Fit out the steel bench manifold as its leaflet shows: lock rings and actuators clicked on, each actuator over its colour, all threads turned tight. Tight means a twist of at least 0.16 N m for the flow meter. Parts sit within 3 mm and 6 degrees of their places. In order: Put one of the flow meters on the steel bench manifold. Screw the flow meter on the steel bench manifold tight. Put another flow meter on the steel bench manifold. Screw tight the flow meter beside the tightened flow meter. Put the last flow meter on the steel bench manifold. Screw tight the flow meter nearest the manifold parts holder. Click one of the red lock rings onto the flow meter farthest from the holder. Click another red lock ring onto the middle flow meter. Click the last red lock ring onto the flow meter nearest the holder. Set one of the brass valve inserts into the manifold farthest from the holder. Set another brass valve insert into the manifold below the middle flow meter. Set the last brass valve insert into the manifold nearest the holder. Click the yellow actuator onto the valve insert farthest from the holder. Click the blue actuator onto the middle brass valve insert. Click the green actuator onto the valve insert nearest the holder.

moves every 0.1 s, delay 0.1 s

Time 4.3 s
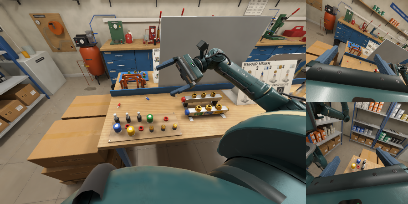C547 R500551335413524457451458576110e602562313 L412506291493524597596475513110e374554226 E470546

hold
hold
hold
hold
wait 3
R500501500499500499500
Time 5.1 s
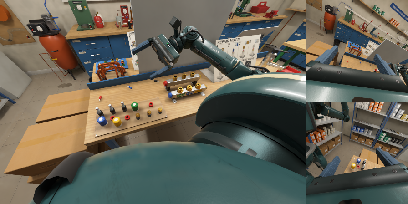C550 R490550335417524449444458571110e594561323 L406505283484524596594475522110e375553214 E465550

R498504500498500497500
R496508501496501495500
R495511501493501493500e493506503
R493515501491502490500e489509505
R490519500490502486500e488509506
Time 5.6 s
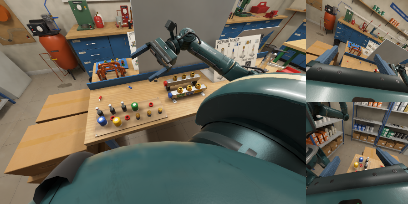C550 R487555336419528448441472576110e591563324 L406505283484524596594475522110e375553214 E465550

R488522499488502483500e485508508
R486524499487503481500e482508509
R485527498487504479500e480508510
R483529497487505476500e478507510
R482530497488507474500e475505511
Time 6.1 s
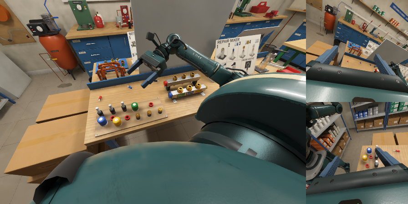C550 R479569334430544444443514581110e580568329 L406505283484524596594475522110e375553214 E465550

R480531496489509471500e472504512
R480531496490510470500
R481529497493511469500
R482528498496513469500
R483526499499516470500
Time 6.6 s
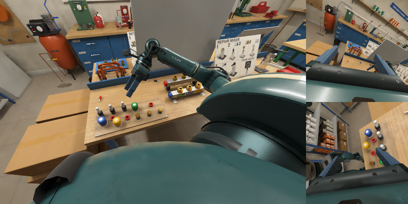C550 R469585332452569446479551584110e563568336 L406505283484524596594475522110e375553214 E465550

R485523501502518470500
R487520504505519472500
R488517507507519474500
R490514509509519477500
R491510510511519480500
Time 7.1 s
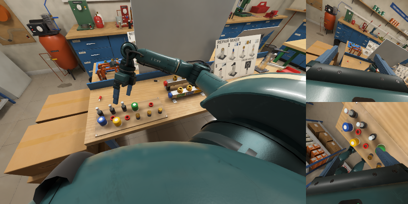C550 R462596335479592467535539586110e546562341 L406505283484524596594475522110e375553214 E465550

R492506511512519484500e477485504
R493503511513518487500e480483504
R495501511512516489500e482487502
R496500510510513492500e485490501
R497500508509510494500e490490501
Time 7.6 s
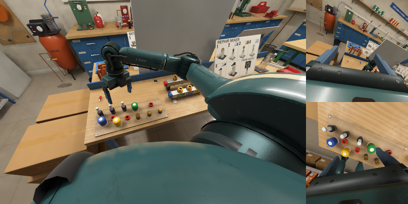C550 R458598341496600493566508574110e535555343 L406505283484524596594475522110e375553215 E465550

R498499506507507496500
R499499504504504498500
hold
R500500500
R500499500500500500500
hold
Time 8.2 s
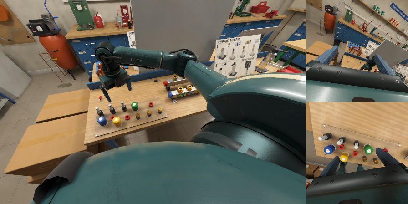C550 R458597343500600500572500570110e533553343 L406504283484524596594475522110e375552215 E465550

R499500500500500500460
R499505500500500500460
R499510500500500500460
R499517500500500500460
R498522500500500500460
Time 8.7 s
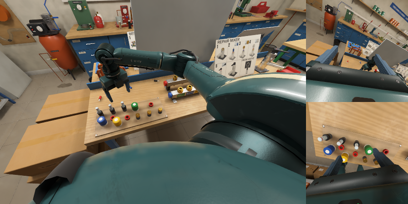C550 R457600343500600500572500570084e532555342 L406504283484524596594475522110e375552215 E465550

R498525501500500500462
R498527500
R499527500
R500526500
R500523501
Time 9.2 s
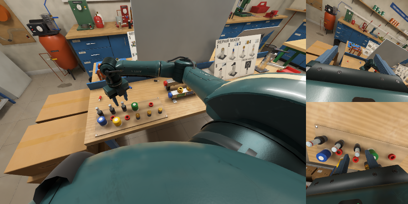C550 R457613343500600500572500570044e532560341 L406504283484524596594475522110e375552215 E465550

R500520500
R500516500
R500512500
R500508500
R500504500
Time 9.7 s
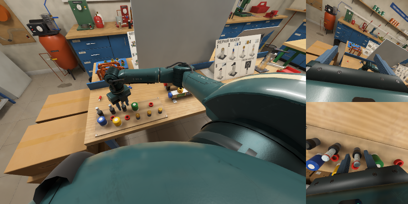C550 R457623343500600500572500570042e532564339 L406504283484524596594475522110e375552215 E465550

R500502500
hold
hold
R500500500500500500460
R500500500500500500460
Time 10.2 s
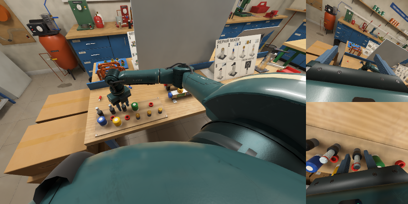C550 R457624343500600500572500570041e532564339 L406504283484524596594475522110e375552215 E465550

R500500500500500500462
hold
hold
hold
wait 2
R500487500
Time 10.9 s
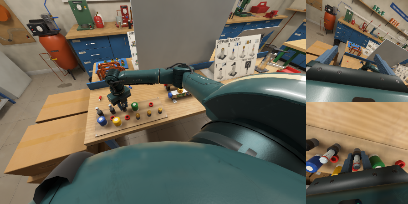C550 R457624343500600500572500570025e532564339 L406504283484524596594475522110e375552215 E465550

R501473501
R507463504500497500500
R517459508500492499500
R530465515500486500500
R541476522500480500500
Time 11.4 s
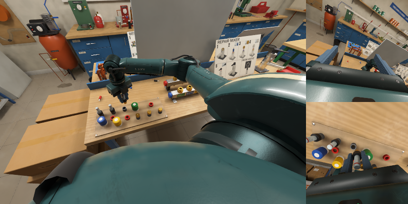C550 R464606347500600500563500578025e540556343 L406505283484524596594475522110e375552215 E465550

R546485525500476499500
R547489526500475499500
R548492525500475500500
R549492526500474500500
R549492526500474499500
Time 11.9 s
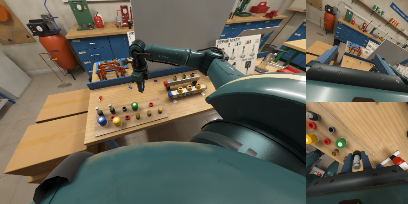C550 R490600361500600500521500598025e563550342 L406504283484524596594475522110e375552215 E465550

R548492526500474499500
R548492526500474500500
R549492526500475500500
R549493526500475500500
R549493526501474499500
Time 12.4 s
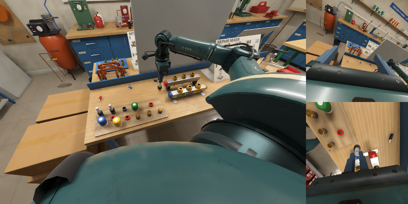C550 R517596375500600500473500596002e581546335 L406504283484524596594475522110e375552215 E465550

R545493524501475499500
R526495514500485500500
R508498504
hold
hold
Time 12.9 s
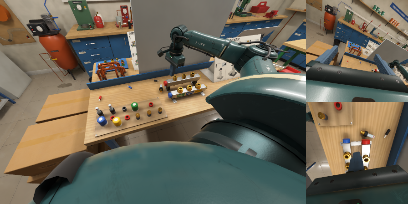C550 R529593382499600500452500588000e587544332 L406505283484524596594475522110e375552215 E465550

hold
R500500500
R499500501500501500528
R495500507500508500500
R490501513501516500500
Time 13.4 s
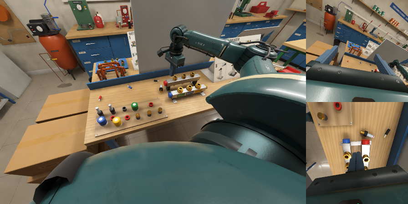C550 R528593383500600500456500590009e585544333 L406504283484524596594475522110e375552215 E465550

R489501515501523499500
R490502514501527498500
R491502512501529498500
R492503511502529498500
R492504511502529498500
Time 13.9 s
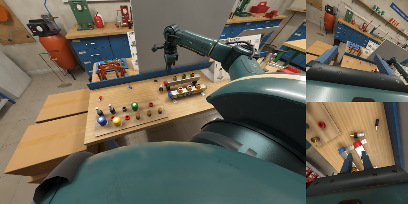C550 R523594390503600502505498600028e576546338 L406504283484524596594475522110e375552215 E465550

R492505511501529498500
R493505510500529498500
R494506509500530498500
R494507508500530498500
R494508507500529498500
